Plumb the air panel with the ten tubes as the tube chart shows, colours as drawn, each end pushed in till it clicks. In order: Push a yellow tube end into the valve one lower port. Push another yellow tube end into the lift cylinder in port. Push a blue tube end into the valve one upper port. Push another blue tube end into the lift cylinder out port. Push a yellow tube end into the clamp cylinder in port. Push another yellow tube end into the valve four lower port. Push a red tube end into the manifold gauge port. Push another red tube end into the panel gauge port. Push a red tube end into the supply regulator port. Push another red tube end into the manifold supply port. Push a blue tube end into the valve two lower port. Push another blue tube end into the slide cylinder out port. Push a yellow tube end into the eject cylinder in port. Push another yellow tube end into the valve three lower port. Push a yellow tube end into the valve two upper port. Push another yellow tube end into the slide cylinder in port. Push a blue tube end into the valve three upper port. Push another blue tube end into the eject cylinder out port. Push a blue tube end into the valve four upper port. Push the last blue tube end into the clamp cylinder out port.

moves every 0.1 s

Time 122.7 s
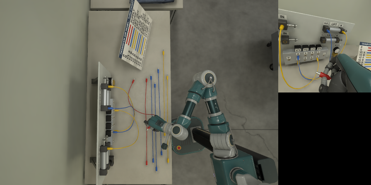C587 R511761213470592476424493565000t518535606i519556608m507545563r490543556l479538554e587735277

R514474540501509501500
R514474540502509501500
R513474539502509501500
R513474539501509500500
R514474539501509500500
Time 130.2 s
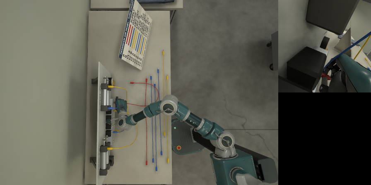C587 R453812249467592520503480598000t517536605i519556608m507545563r490543556l479538554e537738242

R493499496
R494499496
R494499496500499500500
hold
hold
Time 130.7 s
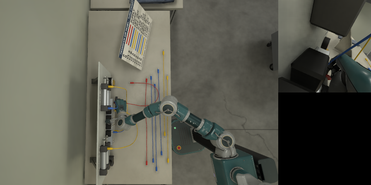C587 R452812249467592521503479598000t516536605i519556608m507545563r490543556l479538554e536739241

R498499497
R501499497
R503499497
R504499497
R504499497
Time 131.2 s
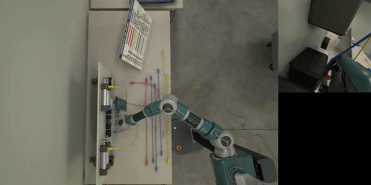C587 R453812249467592520503480598000t518536606i519556608m507545563r490543556l479538554e537738243

R504499497
hold
hold
R502499497t500502500i502492495m500499508r500498507l500501505
Rt499492501i498511499
R501499497t499490501i498515499
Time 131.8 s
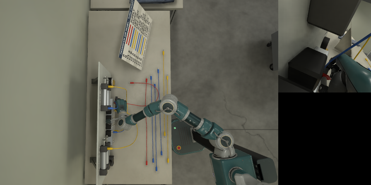C587 R453812249467592520503480598002t518534606i519558608m507544569r490541561l479539558e538738243

Rt499488501i497516499m499500506l500500502
Rt500495500i499506500r500500502
R502499500t500500499i500499501m500500503r500500502
R506494499t500502499i500496501r500500502
R510488497t500502500e504491505
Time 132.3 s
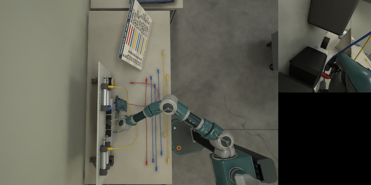C587 R454811248467592520502480598016t517525606i517569608m506544574r490541565l479539560e538738244

R517485494500500501500r500499501
R525485490500500502500
R536488485500501503500
R544490480500502503500
R547486478500503502500
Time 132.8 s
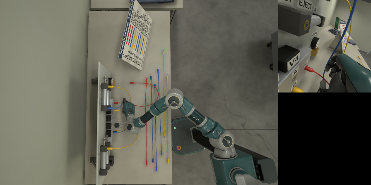C587 R469805242464591520504480598014t517527607i517568608m506544574r490540566l479539560e545732252

R545479479
R540469490500500499500
R536461503499497499500
R532457514499495500500
R528458519499494500500
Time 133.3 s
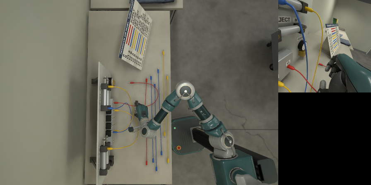C587 R489788240463591519502481598014t517527607i517568608m506544574r490540566l479539560e560728265

R520466518498494500500
R511477517498493500500
R502500524497490499500
R497522535495487499500
R495533542495486500500
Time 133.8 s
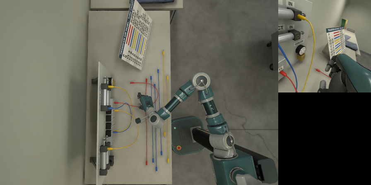C587 R493783253461592506485487598014t517527607i517568608m506544574r490540566l479539560e581734276

R495535543496487500500
R494536542496488500500
R493536541496489500500
R492537541496489500500
R490538539496491501500
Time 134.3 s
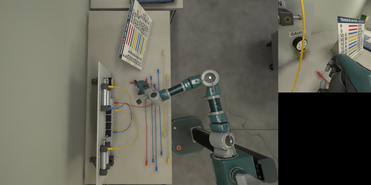C587 R489802275463592490463495593014t517527607i517568608m506544574r490540566l479539560e594741279

R485538533496498501500
R481537524497504500500
R484536513498504500500
R490533505499502500500
R497524501499501500500
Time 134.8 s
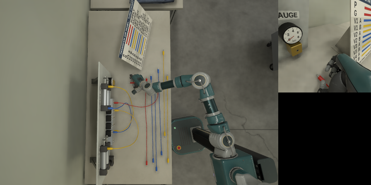C587 R481822286463592485463500593014t517527607i517568608m506544574r490540566l479539560e582739276

R500515500e491504496
R502507499e497504498
hold
R501499499
hold
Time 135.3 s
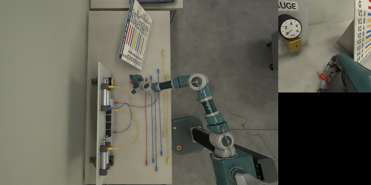C587 R481826286462591485464500593014t517527607i517568608m506544574r490540566l479539560e580740275

hold
hold
R502499500
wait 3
R501500500
R501502500500501501500
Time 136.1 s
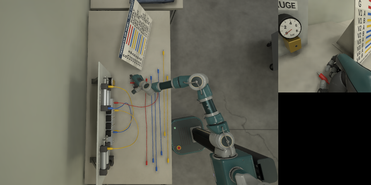C587 R481826287462591485464500593014t517527607i517568608m506544574r490540566l479539560e580740275

R501504501500503501500
R501504501500503501500
R500504500500502500500
R501505499
R501505499
